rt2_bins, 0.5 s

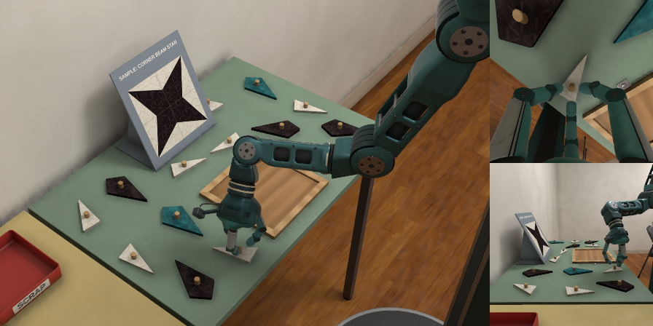R 461 109 47, 0 0 -100, -3 -100 0, 30, tips 0 -24 152, 20 12 153, -20 12 153. Base. Camera 134 1075 1290, 22 -68 -69, -95 -31 0

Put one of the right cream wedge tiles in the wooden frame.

0 128 128 118 127 128 126 225 128 135 128 122 124 128 134 124 128 128 128 128
